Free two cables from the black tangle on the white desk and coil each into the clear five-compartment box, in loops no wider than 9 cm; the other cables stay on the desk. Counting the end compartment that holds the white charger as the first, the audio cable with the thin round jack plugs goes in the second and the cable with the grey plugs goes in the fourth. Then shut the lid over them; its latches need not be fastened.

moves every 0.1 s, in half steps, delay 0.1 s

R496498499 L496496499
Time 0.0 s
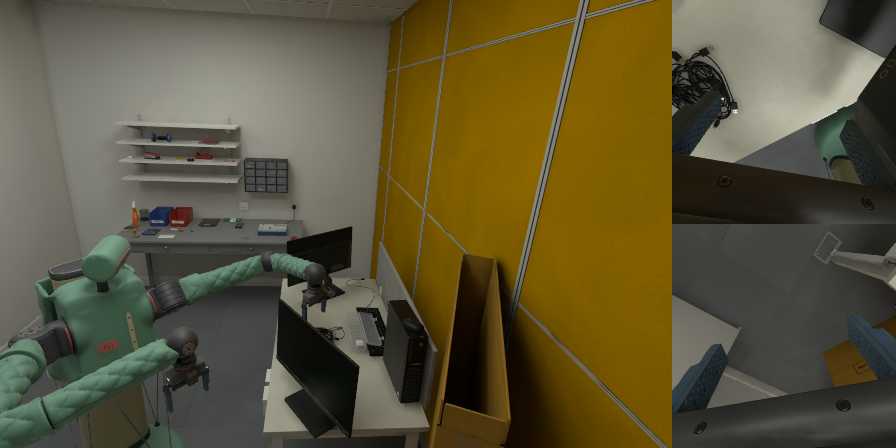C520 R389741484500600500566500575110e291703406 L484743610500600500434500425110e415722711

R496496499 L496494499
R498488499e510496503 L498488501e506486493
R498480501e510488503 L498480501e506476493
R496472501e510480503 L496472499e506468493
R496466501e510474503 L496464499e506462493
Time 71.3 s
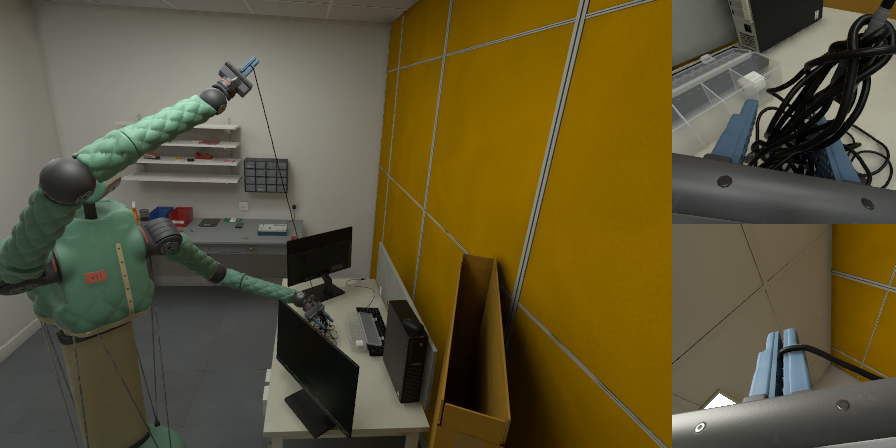C520 R427478602559434547573568505003e325563481 L502790664574531440433529432047e339745716

hold
L498496501
hold
hold
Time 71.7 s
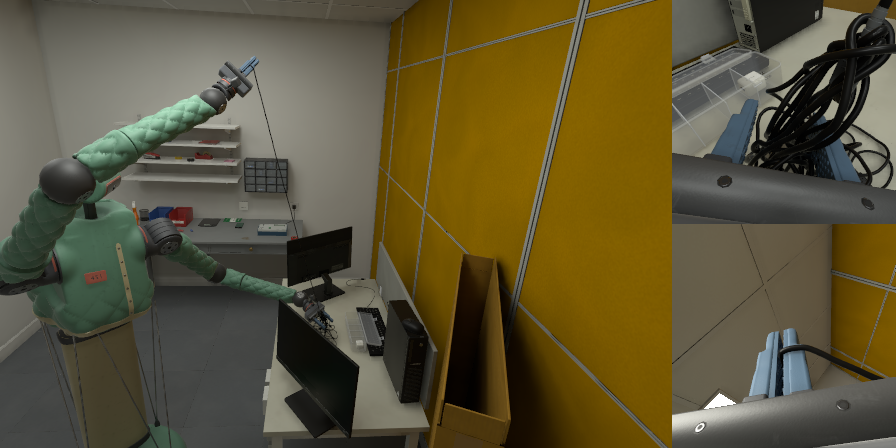C520 R427478602559434547573568505003e325563481 L502790665574531440433529432047e338746716

hold
L498496499500500500460
L498496499500500500460
L496494499500500500460
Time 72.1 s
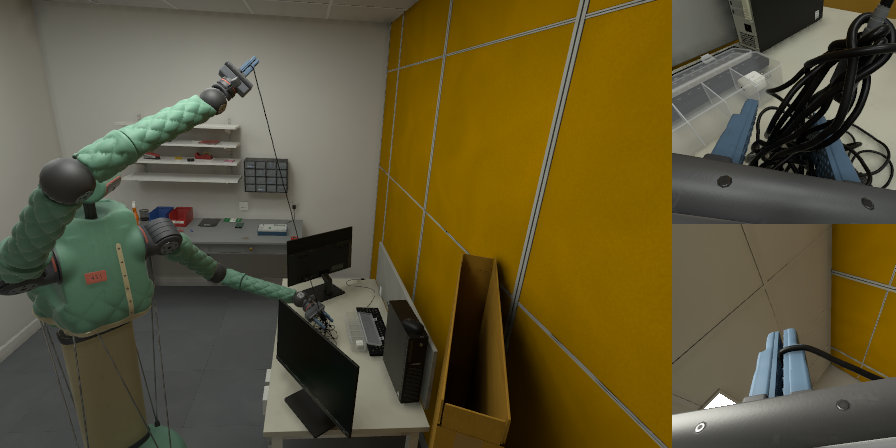C520 R427478602559434547573568505003e325563481 L502790665574531440432529432039e339745716

L496494499501500498461
hold
hold
hold
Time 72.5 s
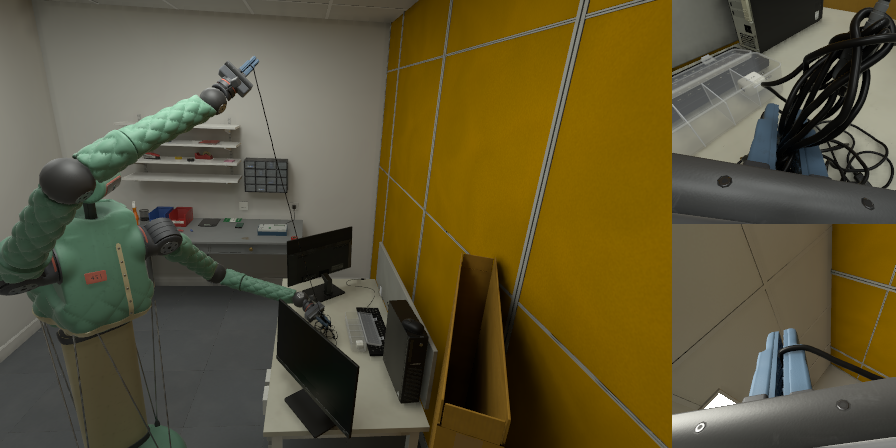C520 R427478602559434547573568505003e325563481 L502790664574531440433530432012e338746716

hold
hold
hold
hold
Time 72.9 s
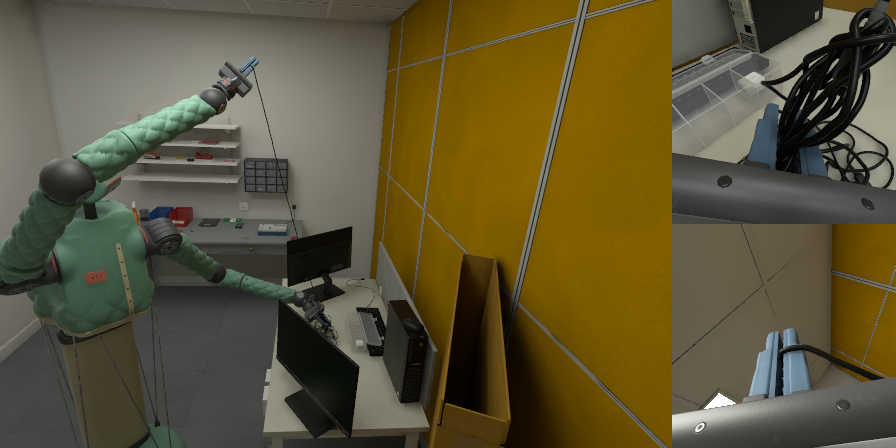C520 R427478602559434547573568505003e325563481 L502790664574531440433530432012e338746716

R492492498
R492488498
R490486497
R490486497
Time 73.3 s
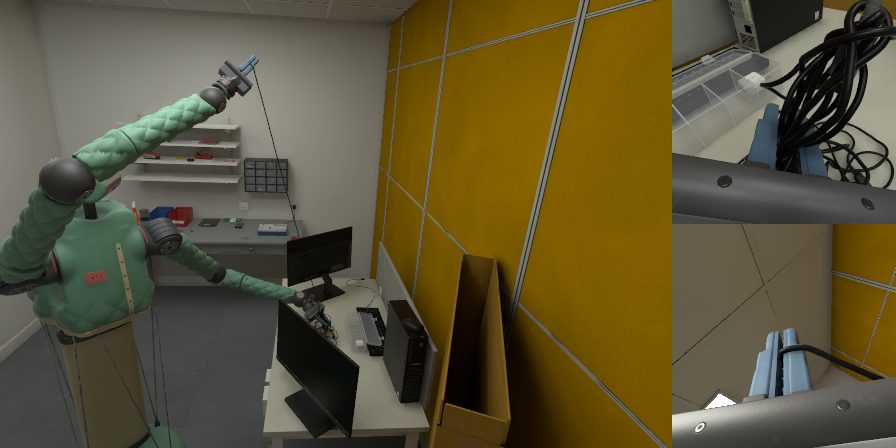C520 R427477601559434547573568505003e325563481 L502790664574531440433530432012e338746716

R490484497
R490484497
R490484497
R490484497
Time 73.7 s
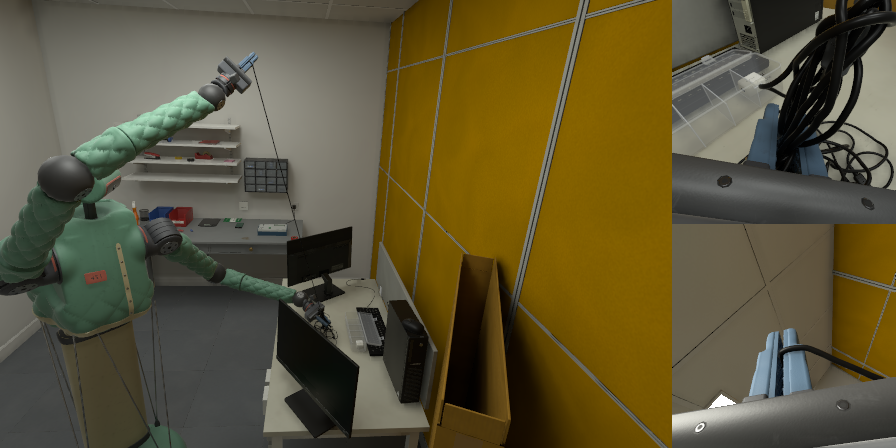C520 R426474601559434547573568505003e324562482 L502790664574531440433530432012e338746716

R491484496
R491482496
R489482495 L498500501
R488482497
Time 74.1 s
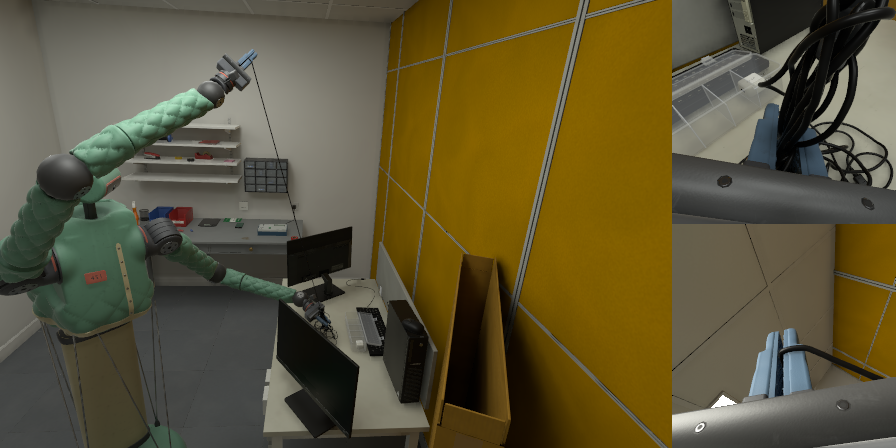C520 R426472601559434547573569505003e323560482 L502789664574531440433530432012e338745716

R491480496
R491478494
R489478493
R489478493 L498504501498500499500
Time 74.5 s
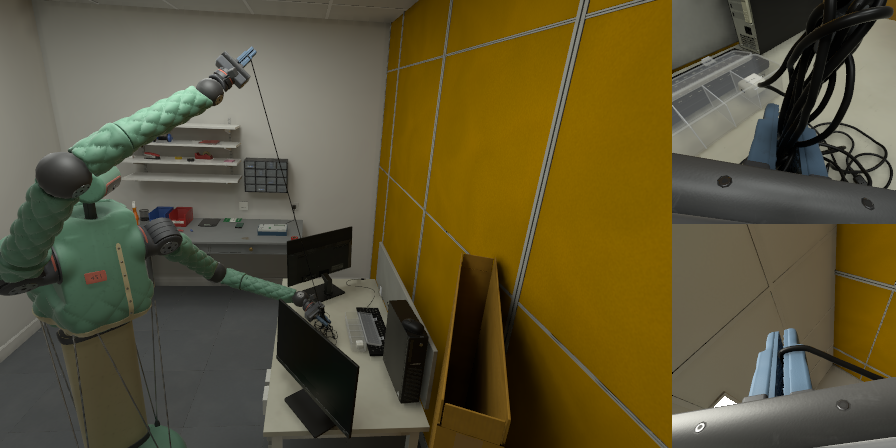C520 R425470600559434547572569506003e322559483 L502789664574531440433530432012e339745716

R489476493
R489476493
R487474493 L497506503
R487472493
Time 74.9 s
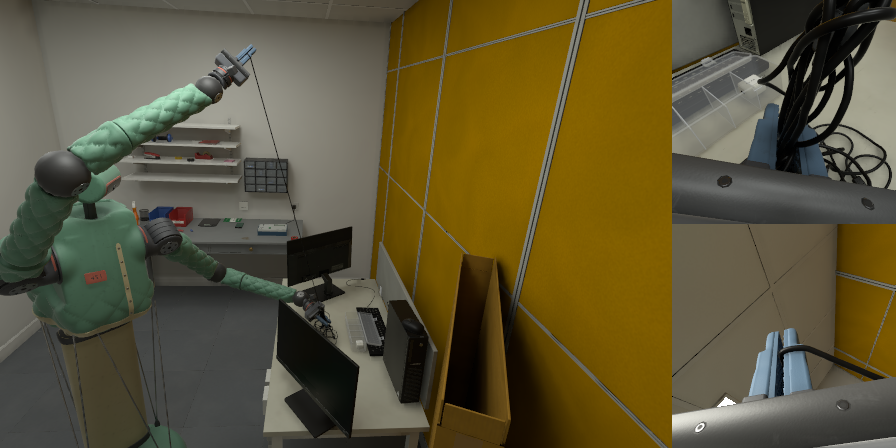C520 R425469600559434547572569506003e322559483 L502788664574531440433529432012e339745716

R487472493
R486470492
R486470492
R486468490
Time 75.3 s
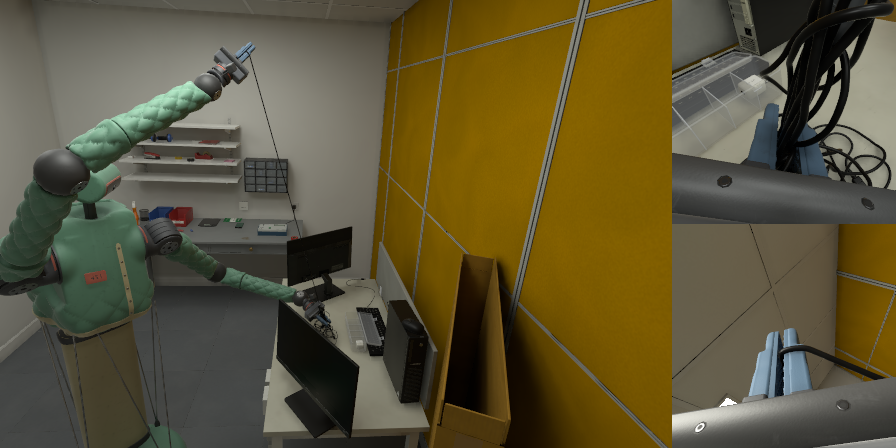C520 R424467600559434547572569506003e321558483 L502788664574531440433529432012e339745717

R496500499 L498496499500500500500
R496502499499502498500
hold
hold
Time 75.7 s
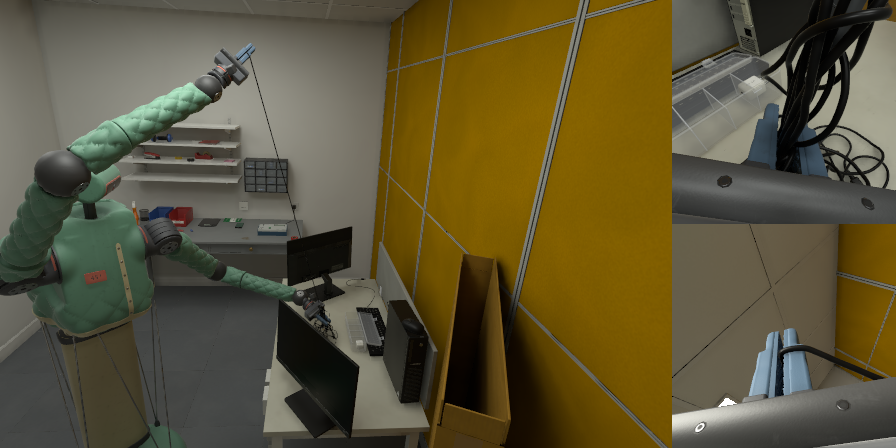C520 R425468600559434547572569506003e322559483 L502787664574531440433529432012e339743718

hold
hold
hold
hold
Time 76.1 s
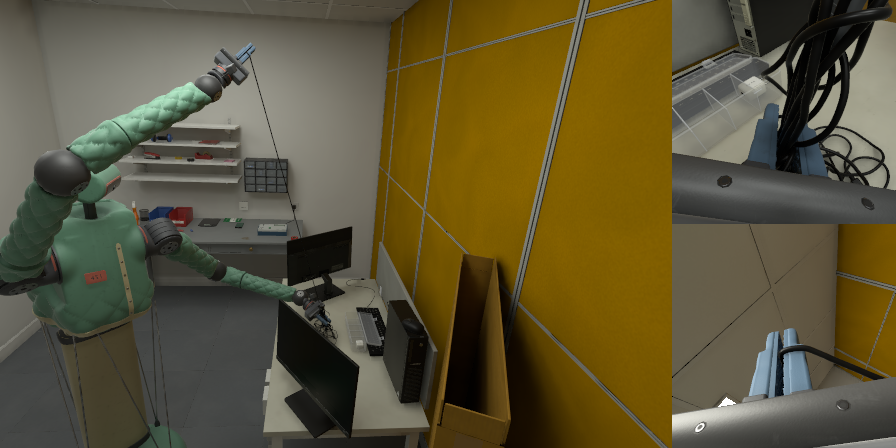C520 R424468600559434547572569506003e322558483 L502787664574531440433529432012e339743718

hold
R493488494
R491482494
R489478493
R487476494
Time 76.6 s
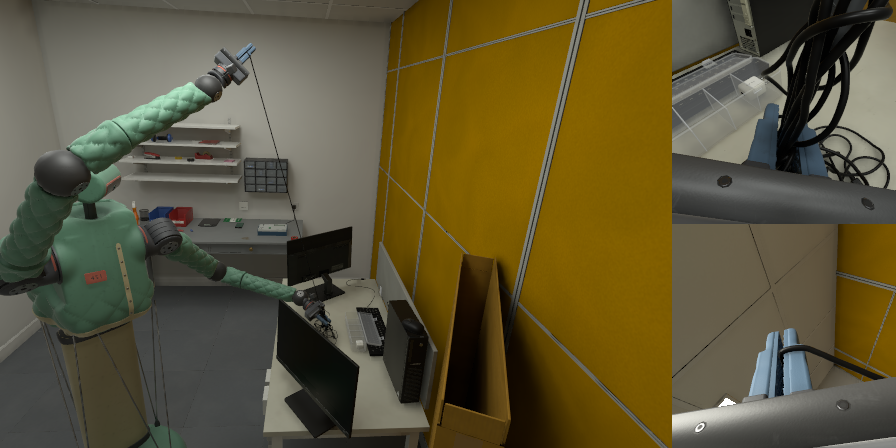C520 R425467600559434547572569506003e321558483 L502787664574531440433529432012e339743718

R487474493
R487472493
R488472491
R488470491 L497508503
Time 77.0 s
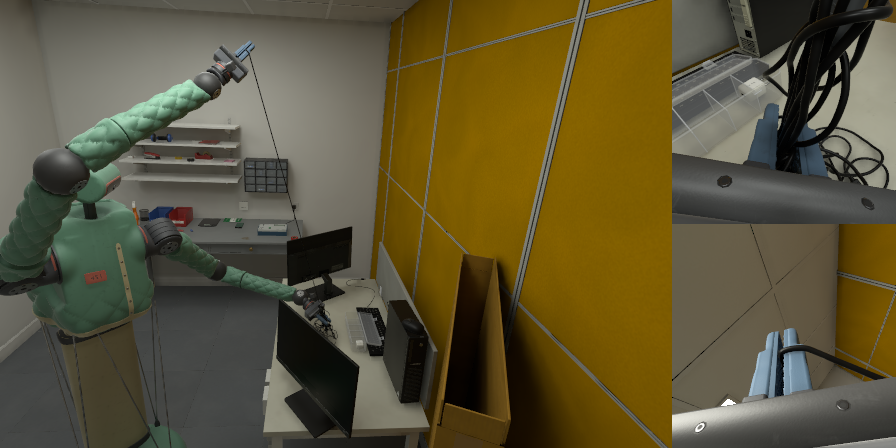C520 R424466599559434547572569506003e321558484 L502787664574531440433530432012e339743718

R488470491
R486468490
R486468490
R486466490
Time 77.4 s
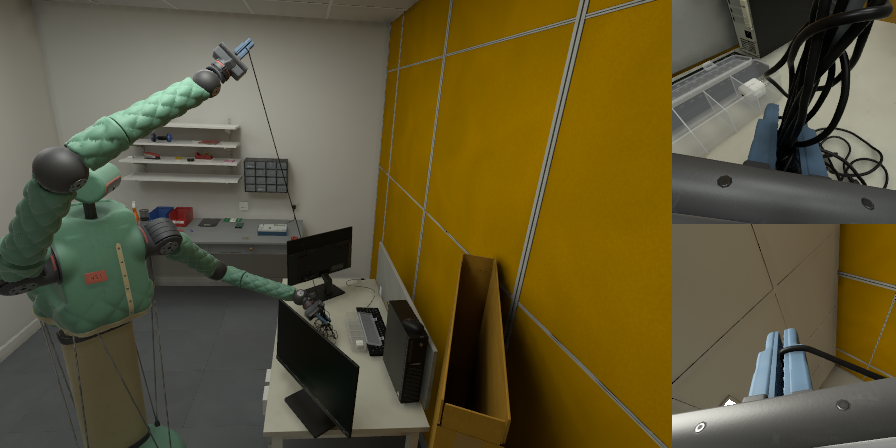C520 R424464599559434547572569506003e320557484 L502786663574531440433530432012e339742719

R487464488
R487464488
R485462488
R485462488
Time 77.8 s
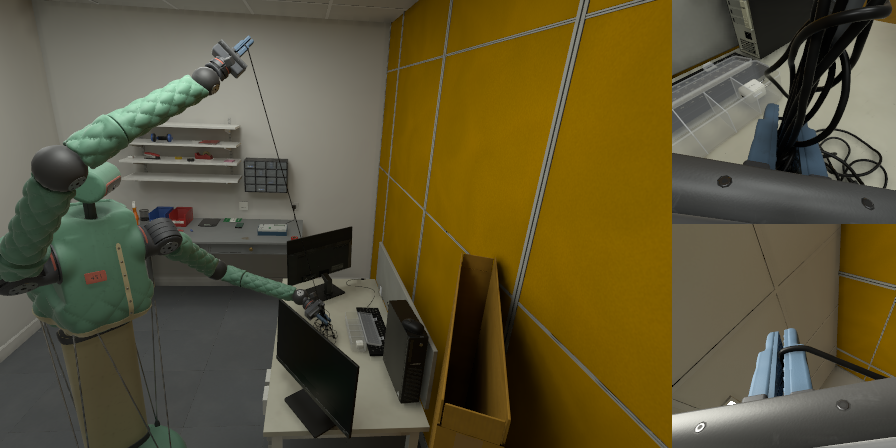C520 R423462599559435547571570507003e319556485 L502786663574532440433530432012e339742719

R483460487
R483458487
R494498500500500500500 L498496499500500500500
R494502498499502498500
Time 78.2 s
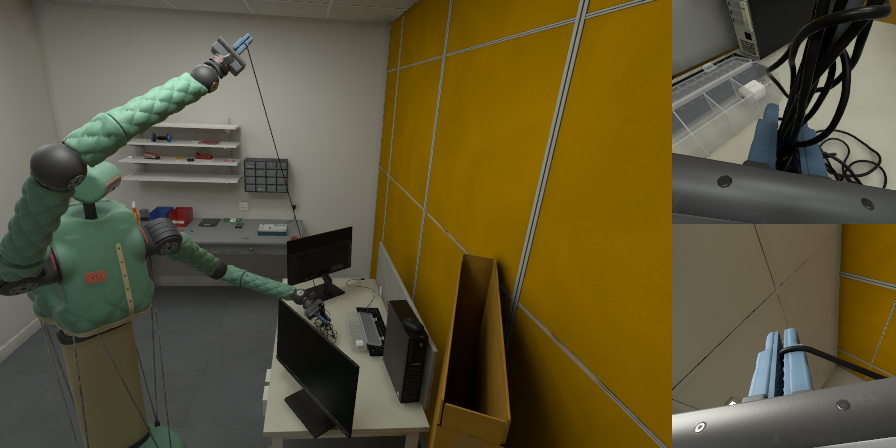C520 R423460598559435547571570507003e318555485 L502785663574532440433530432012e339741719

R493488494 L499506502
hold
hold
hold
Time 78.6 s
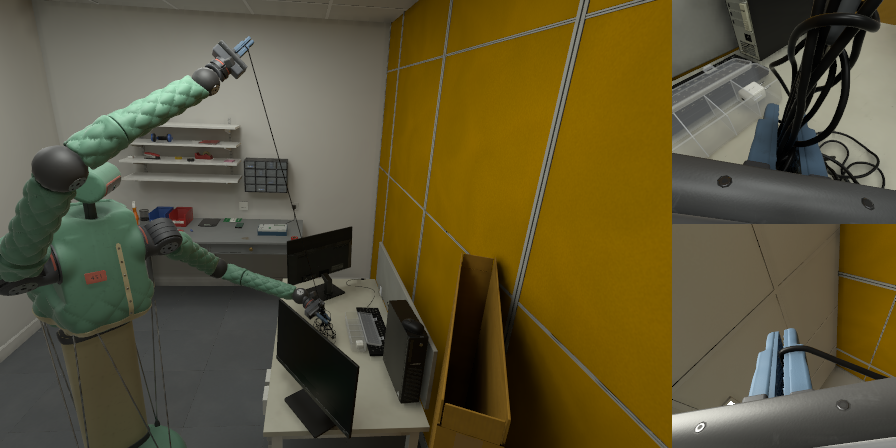C520 R424463599559435547571570507003e320556484 L502784663574532441433530433012e339740721

hold
hold
hold
hold
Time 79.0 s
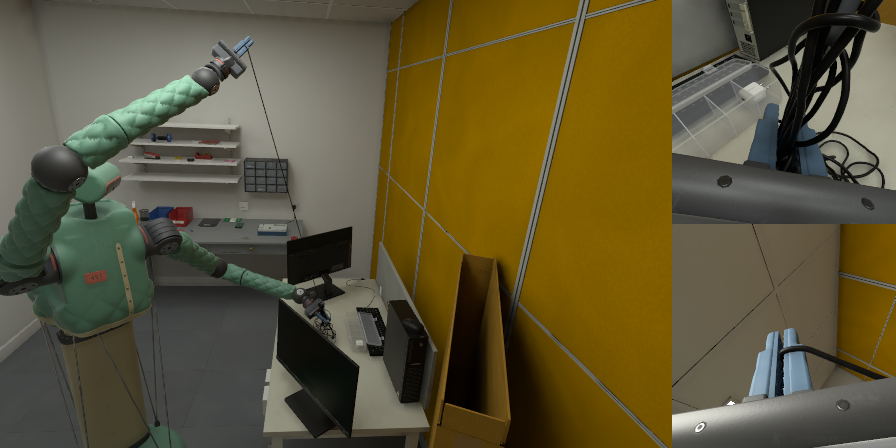C520 R423463599559435547571570507003e320556484 L502784663574532441433530433012e339740721

R489482493497502495500 L497508503529512483500
R490478491 L497508503556524467500
R490476491 L497510503553522479500
R487476493 L497512503537512501500e540450529
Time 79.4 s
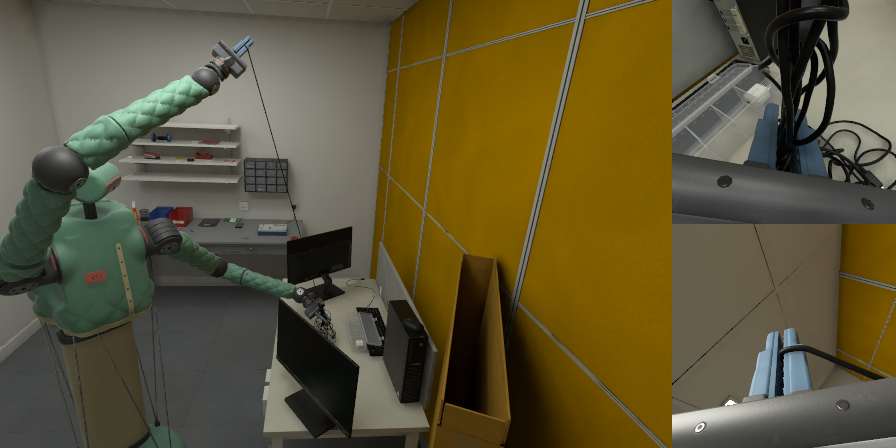C520 R423462599559434547572569506003e320556484 L502784663572537442432554450012e341736723

R487476494 L497512505512496524500e539456523
R487476493 L495514505485480540500e530482506
R487476493 L495512505461466548500e520500495
R488476491 L497510503444456549500e512514487
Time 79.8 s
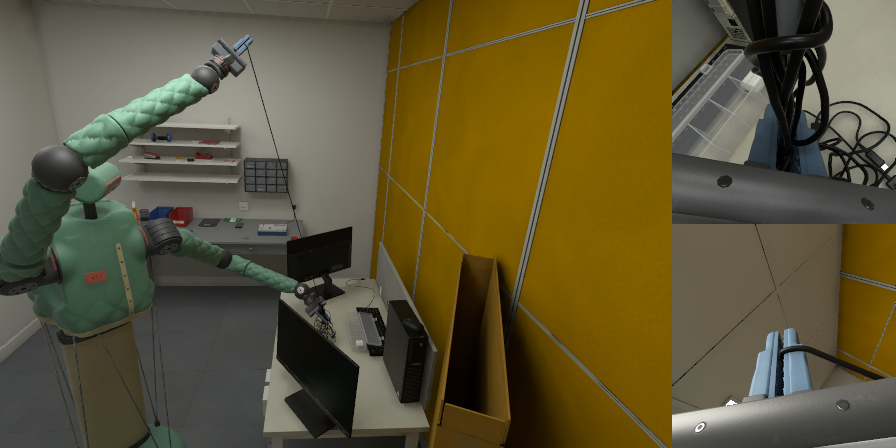C520 R423461599559434547572569506003e319556485 L501785663568551446426546450011e346728728

R487474493 L498510501437458541500e497540472
L499508502444468524500e483568454
R489478495 L499504502461484500500e470598434
L500504500483502477500
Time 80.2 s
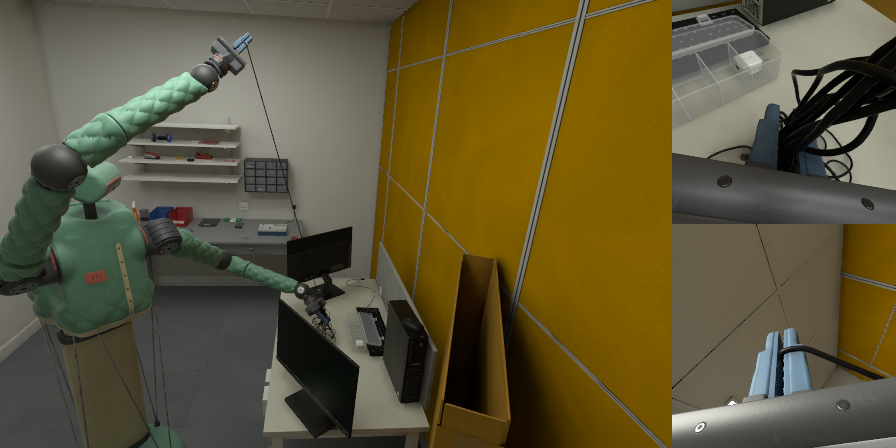C520 R423460598559434547572569506003e319555485 L502784663569546445439497421011e342736723

L498506499513516458500
L498506499539524446500
L498512501558530445500e506526470
L499514502566532453500e527468524
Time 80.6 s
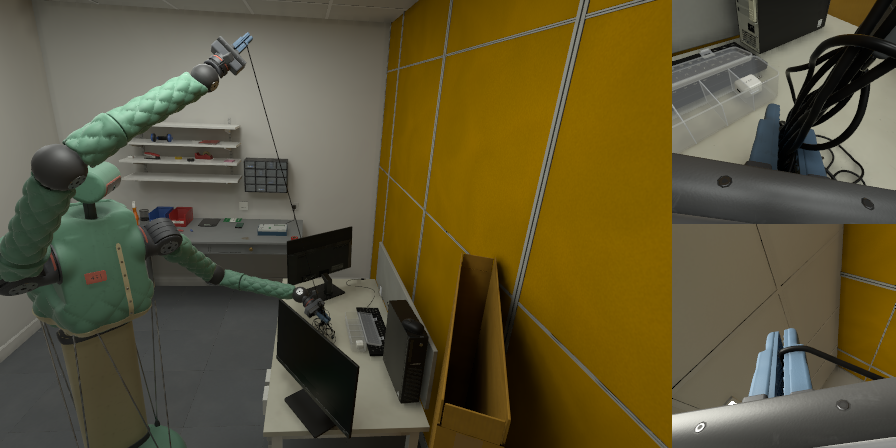C520 R423460598559434547572569506003e319555485 L502783663574533441433529432010e337748714

L498512506556526476500e539438548
L496516507540516496500
L496516507511498521500e548434539
R487480493499502498500 L495516505485480540500e538458520
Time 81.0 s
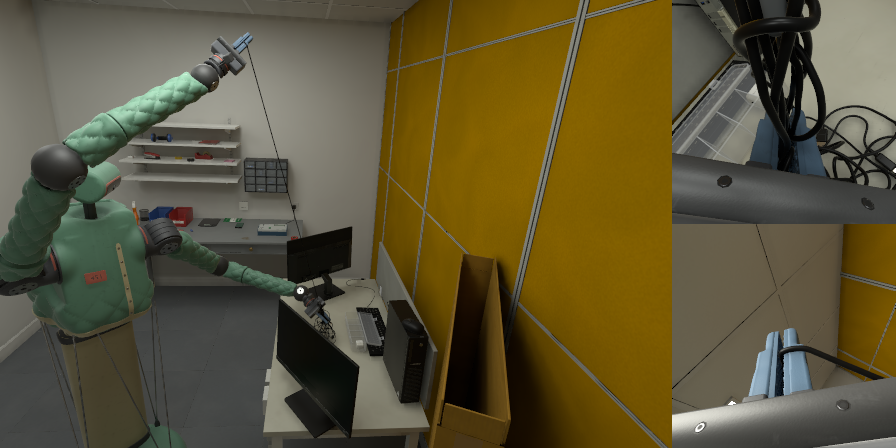C520 R423460598559434547572569506003e319555485 L502785663570545444429557458010e344731727

L495512503462466550500e525490500
L496510501443456551500e512514487
L498508501437458541500e495544472
L499506502442466524500
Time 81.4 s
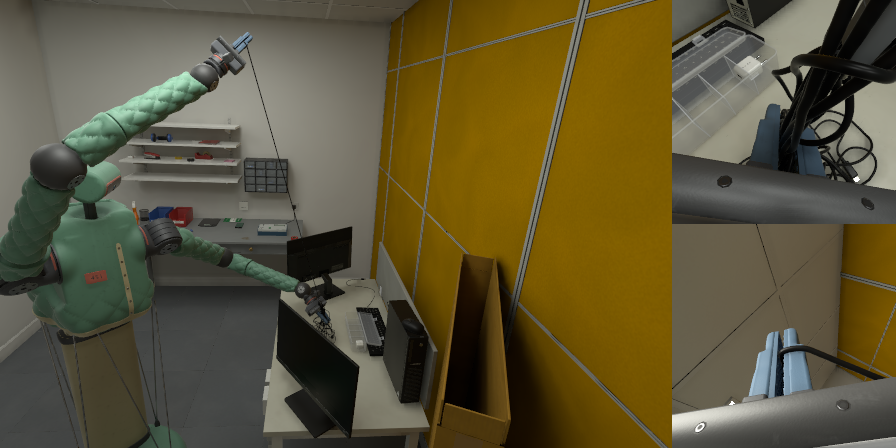C520 R423460598559434547572569506003e318555485 L501785663566552447429521432009e346727728

L499506502461484500500
L499504502483502477500
L500506500513516458500
L500506500537524448500
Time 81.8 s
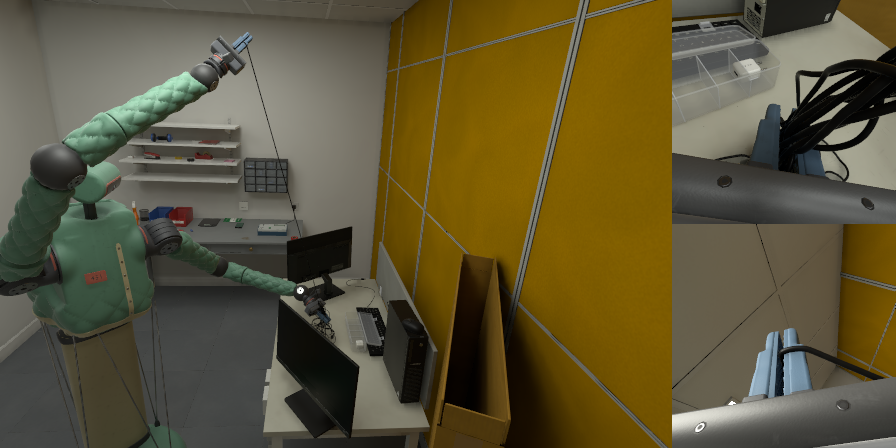C520 R423460598559434547572569506003e319555485 L502784663571540442437499422009e339741720

L498508499531518461500
hold
hold
L499508504501500498500
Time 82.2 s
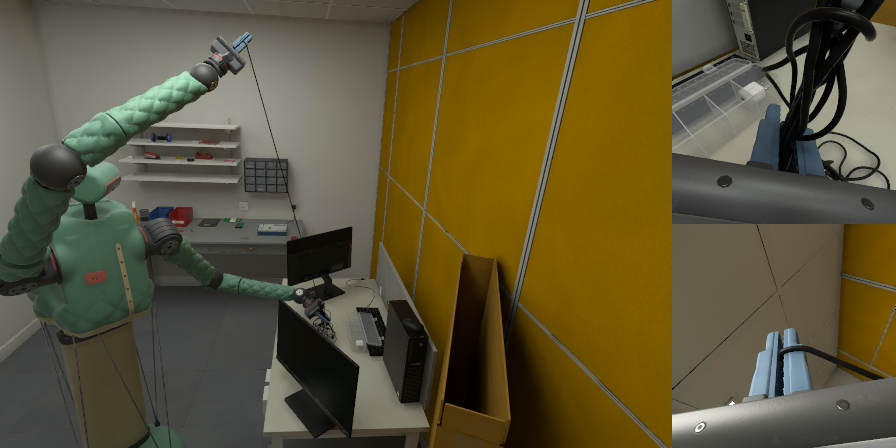C520 R423460598559434547572569506003e318555485 L502784663574532441433530432009e336752710

hold
hold
L498506501
hold
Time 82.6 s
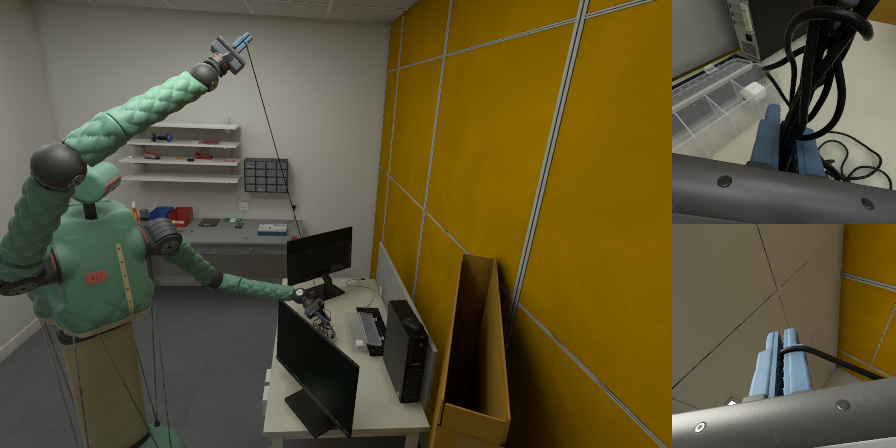C520 R423460598559434547572569506003e318555485 L502784663574532441433530432009e336752710

hold
hold
R493490496
R492496498 L498508501498500499510
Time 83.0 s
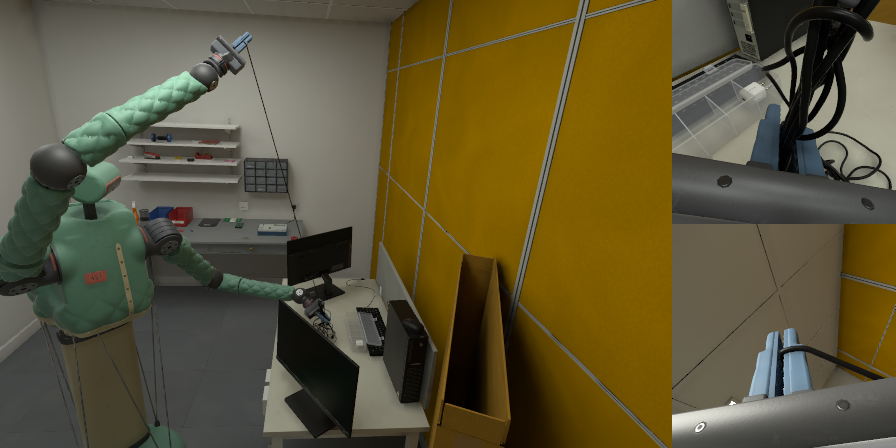C520 R423460598559434547572569506003e319555485 L502784663574532441433530432009e336752710

R494498498
R494500498 L498504499498500499523
R497510503 Le513498497
R497512503 L498492501501500498520e514488510
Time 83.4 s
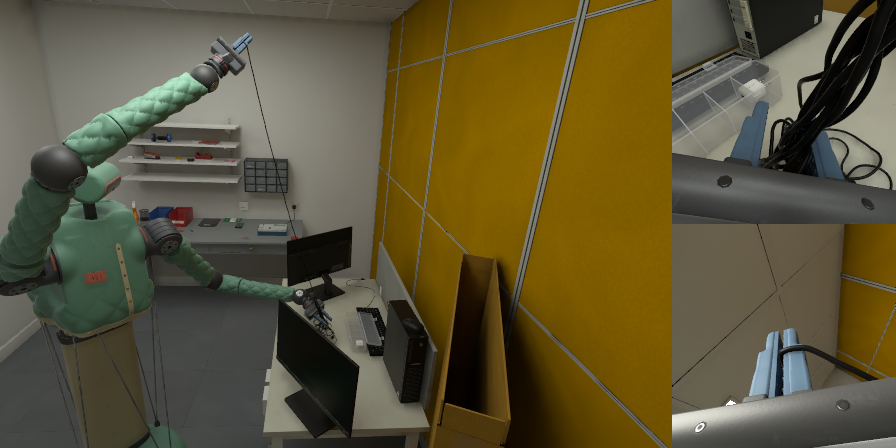C520 R423461598559434547573568505003e319556485 L502785663574532441433530432037e336753709

R497506503 L496486501e512482516
L490480497e511476521
R494498500 L488468497e510464532
L485460496e508466531
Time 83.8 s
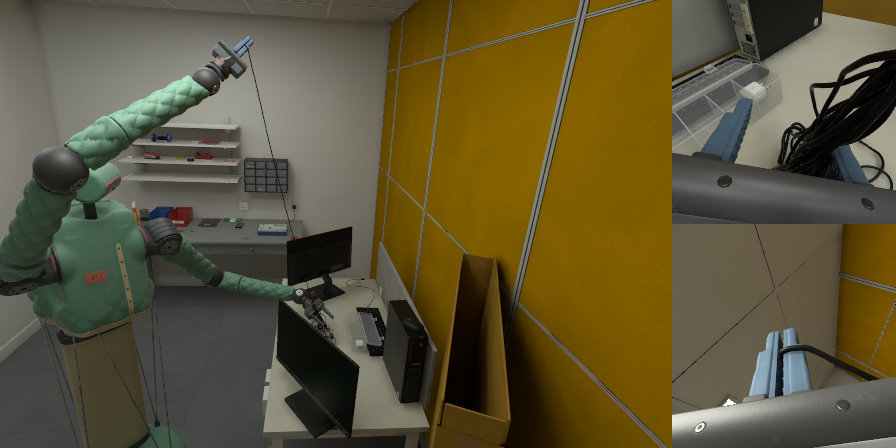C520 R424463599559434547573568505003e320557484 L501783663574531441433530432057e336746716

R492496498 L483456493498502501500e504472526
L483452493e503476521
L483450493
L481452495
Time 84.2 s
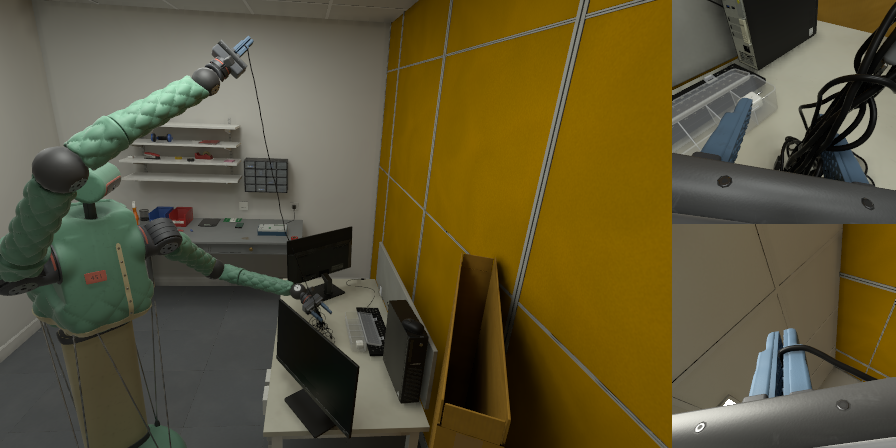C520 R423463598559434547573568505003e320557484 L498775662574531440432529432057e335741721

L481448493498500499500
L483450495
L483452495
L481450493
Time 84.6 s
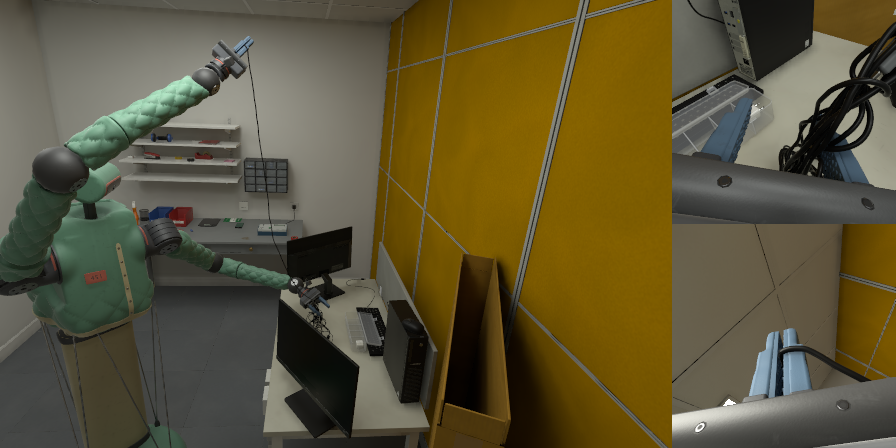C520 R423463599559434547573568505003e320557484 L495764661574531440433529432057e332732728

L481450493498500499500
L483452495
L487468494
L494486498
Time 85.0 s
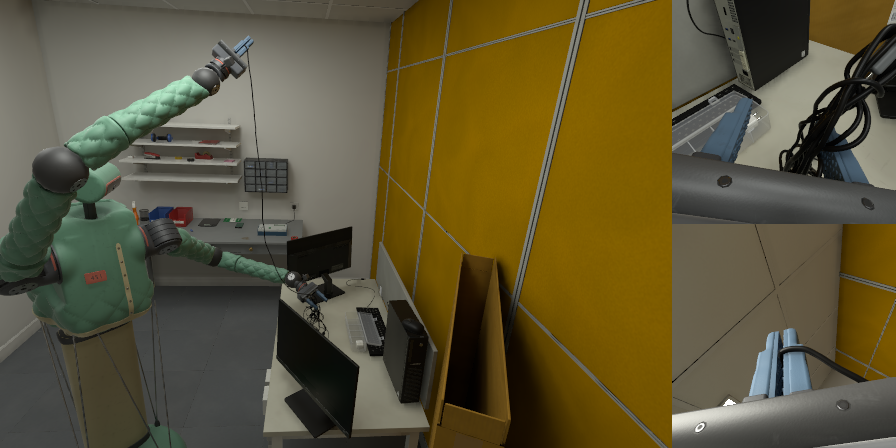C520 R423463598559434547573568505003e320557484 L492755660574530440433528432057e331726732

hold
hold
hold
hold
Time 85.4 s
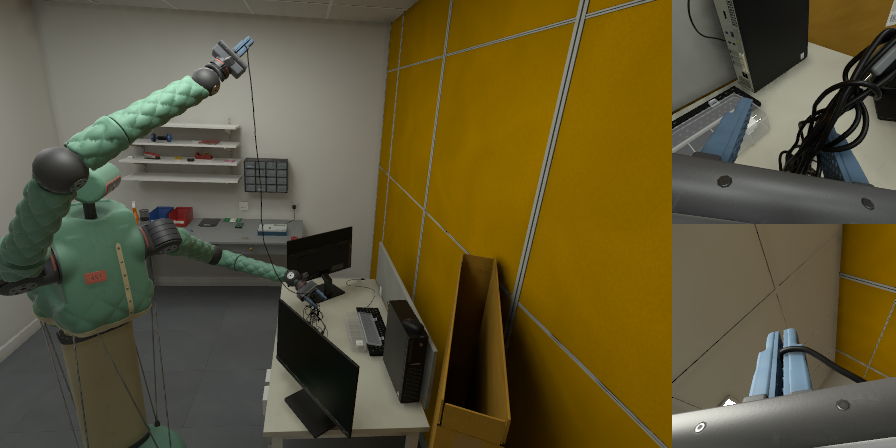C520 R424463598559434547573568505003e320557484 L492755660574530440433528432057e331726732

hold
hold
hold
hold
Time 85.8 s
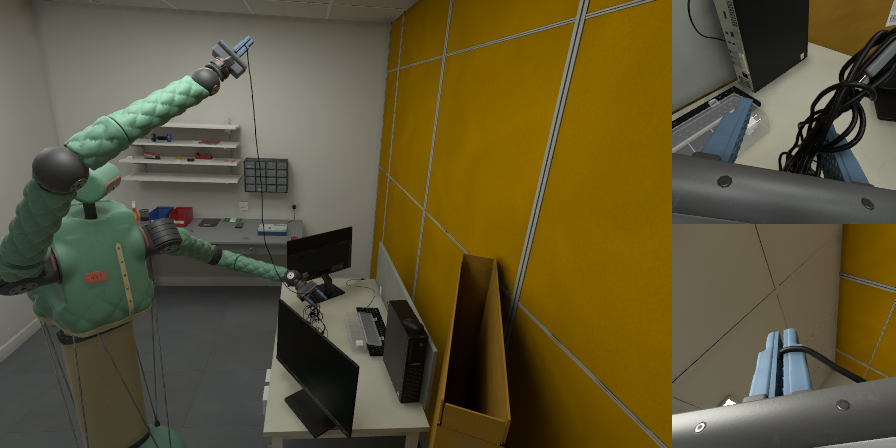C520 R423463598559434547573568505003e320557484 L491755659574530440433528432057e331726732

hold
hold
hold
hold
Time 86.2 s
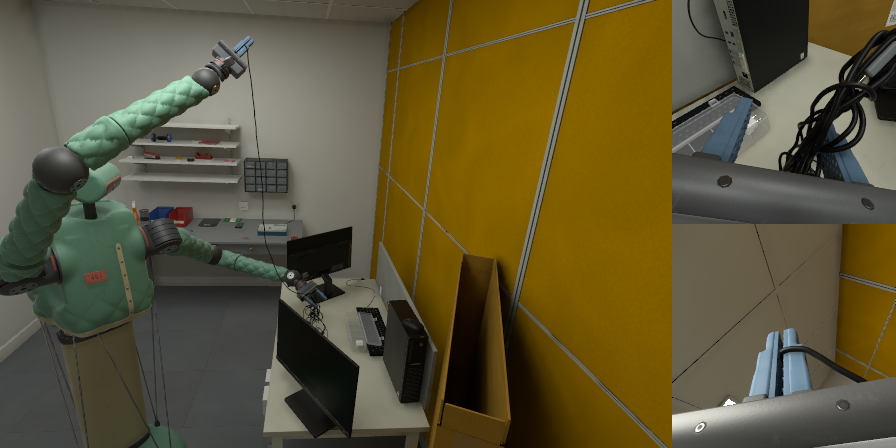C520 R423463598559434547573568505003e320557484 L492755660574530440433528432057e331726732

hold
hold
hold
hold
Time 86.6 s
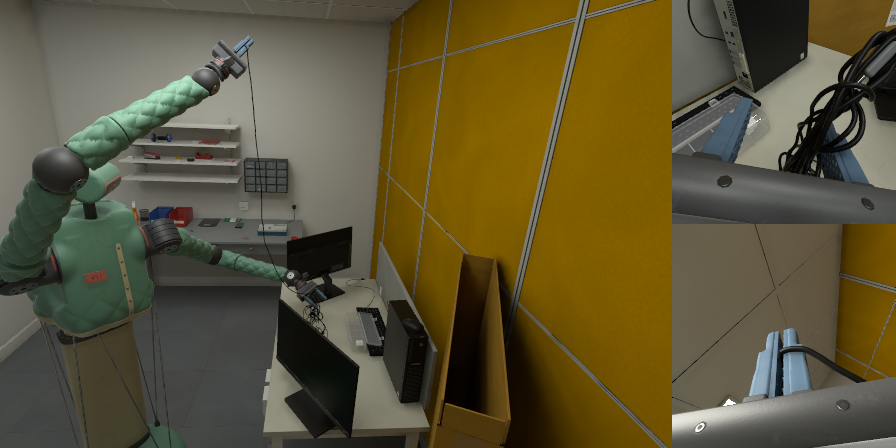C520 R423463598559434547573568505003e320557484 L491755659574530440433528432057e331726732

R506496508 L503520503498500499503
R519496515501500498500 L511544507
R526496519 L514556510498498501500
R528496520501500498500 L514556510498498501500
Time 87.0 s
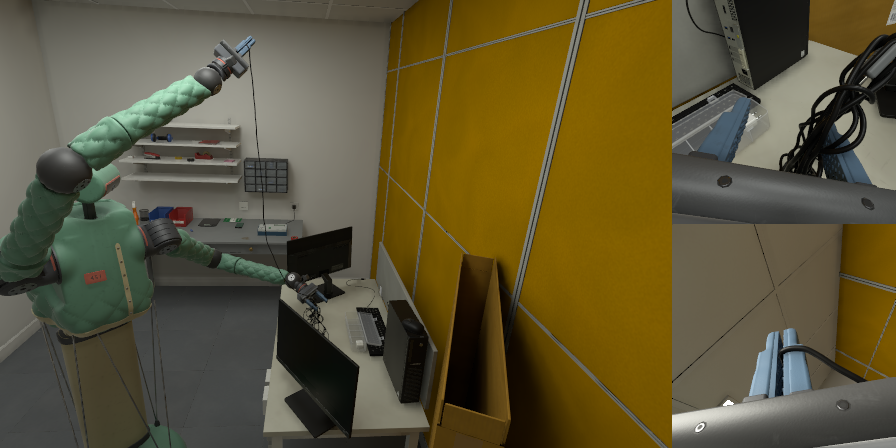C520 R426462600558434547573568505003e325559489 L493761660574530439433528431060e331734727

R522494518501502496500 L512554509496500499500
R518494517 L513552507496500499504e517546461
R519492515 L511552507e521534468
R521492516501500498500 L512550509498498499500e524528471
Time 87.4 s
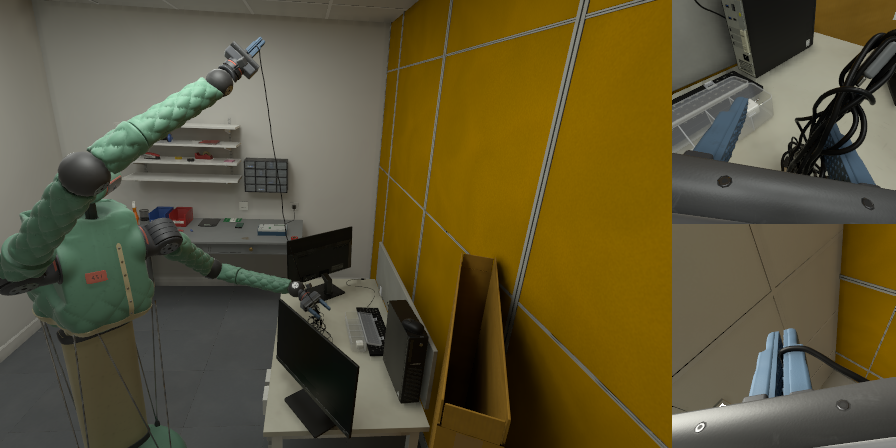C520 R434462605558433546574567505003e330562496 L497775662574528439433525430064e333743719

R523494516501500496500 L510550511498498501500e520528470
R523496516 L505546514498498501500e517522474
R513498512 L493536519e506520479
R497494503 L482522520498500499503e495516486
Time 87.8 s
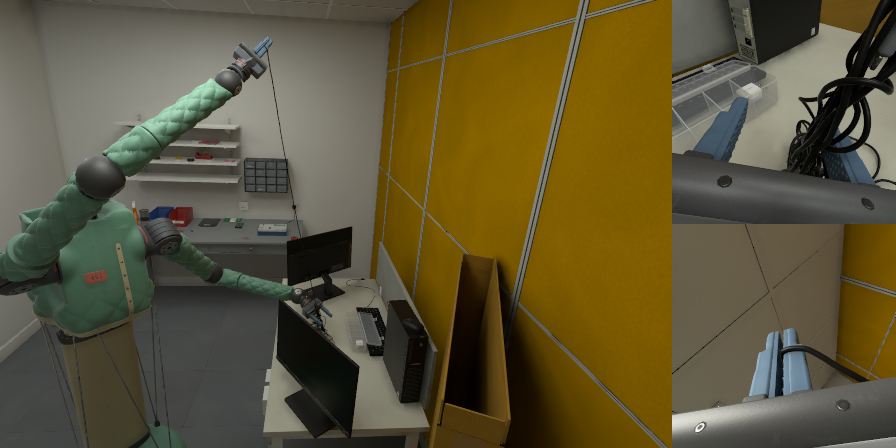C520 R439462608557432546575566505003e335565501 L499784665574527439433524429064e334747715

L469510525e486500505
L459498529e480482520
L454490531e475482518
L455484528
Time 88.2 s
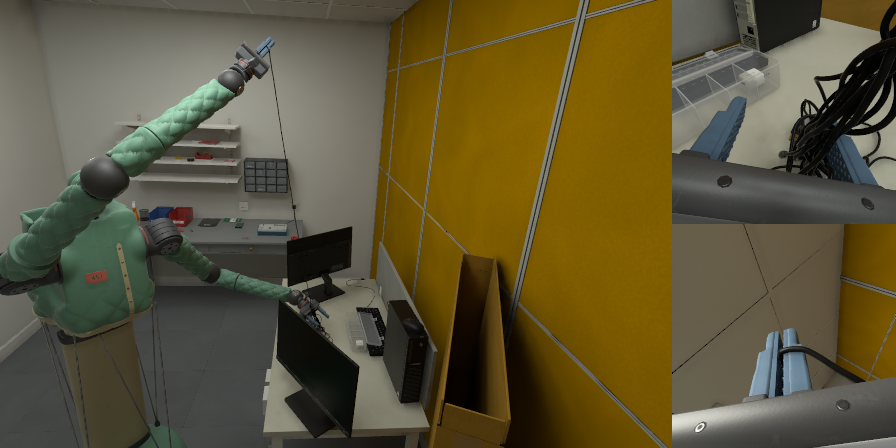C520 R439461608557432546575566505003e335565502 L492788671574527439433524429067e327745718

L457474522
L463458515500500500495e476468529
L468438504e485452542
L472424497500500500491e489448543
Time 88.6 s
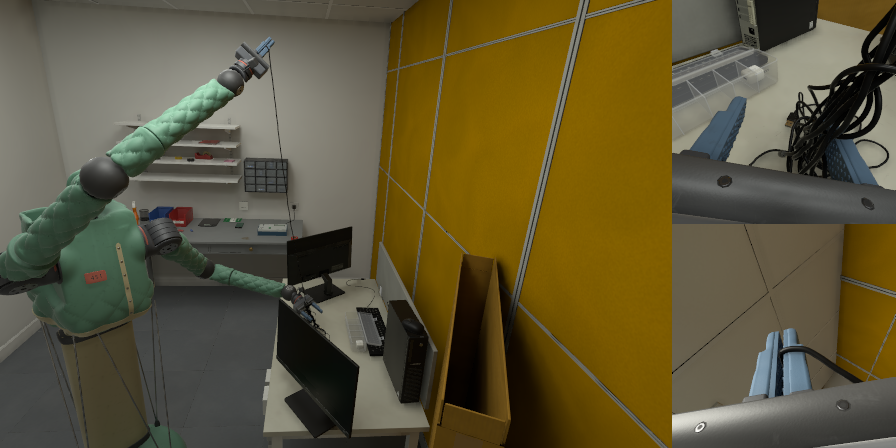C520 R440461608557432546575566505003e336565503 L484781675575527439434523429067e319737725

L473412491e491444541
L474402487501500498497e495436542
L477398486
L478410488
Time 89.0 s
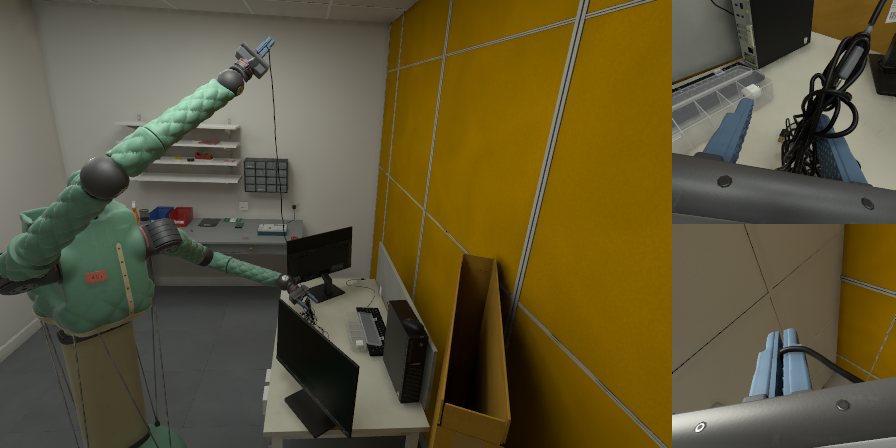C520 R439461608557432546575566505003e336565502 L479763673575527440434524429055e316722736

L486442492
L493478496
hold
L498496499
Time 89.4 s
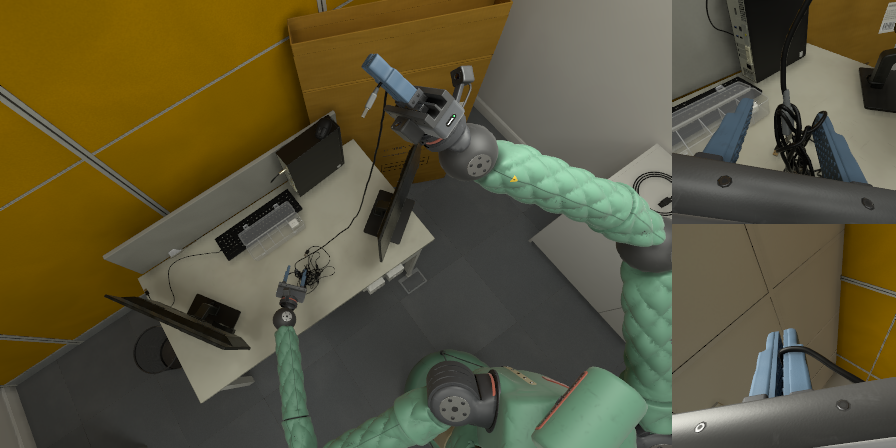C570 R500606342431432525457566562003e644711307 L427899341513527595595524480055e452862168

hold
R507496493
R509496492
R509494492
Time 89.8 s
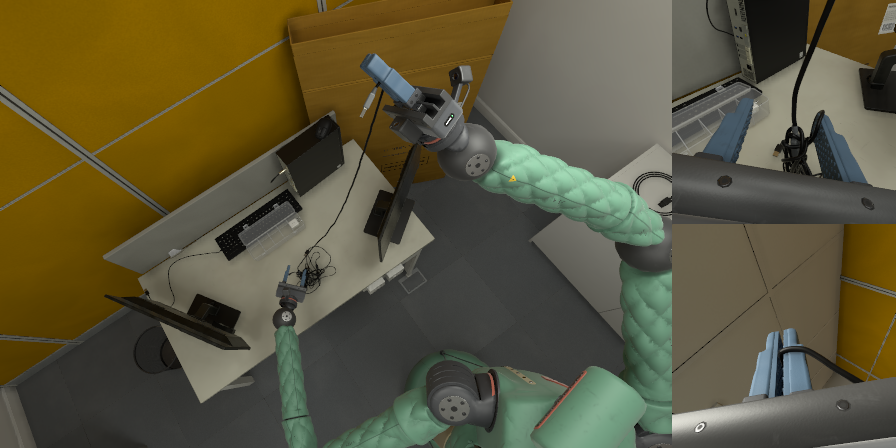C570 R500607342431432525457566562003e645711307 L427899341514527595595524480055e453862168

hold
hold
hold
hold
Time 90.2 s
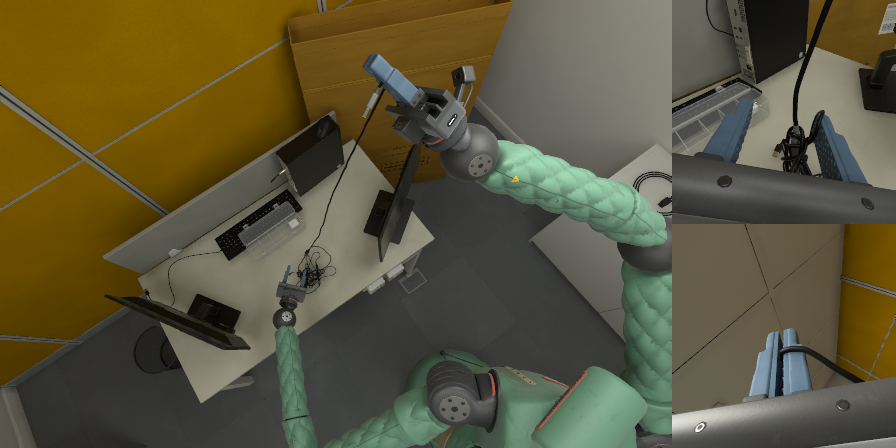C570 R501606341431432525457566562003e645710307 L427899341514527595595524480055e453862168

hold
hold
hold
hold
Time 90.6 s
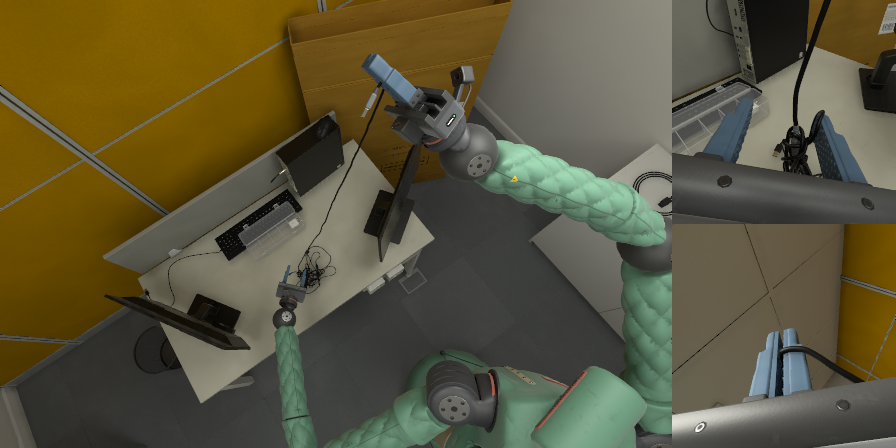C570 R501606341431432525457566562003e645710307 L427899341514527595595524480055e453862168

hold
hold
hold
hold
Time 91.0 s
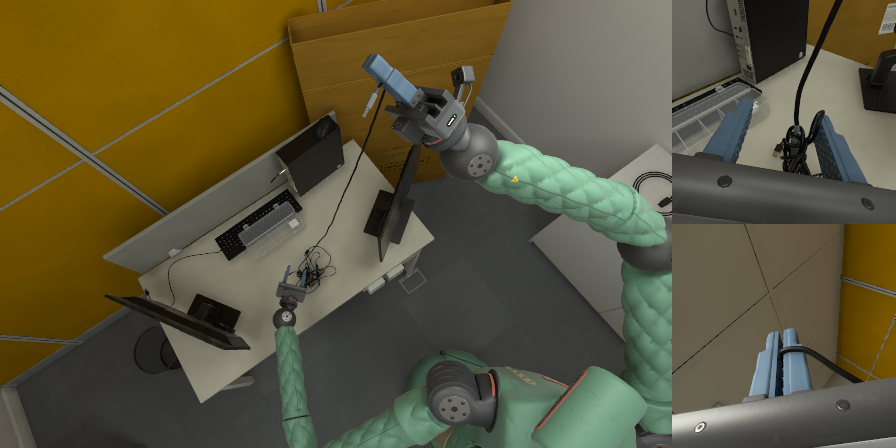C570 R501606341431432525457566562003e645710307 L427899341514527595595524480055e453862168

hold
hold
hold
hold
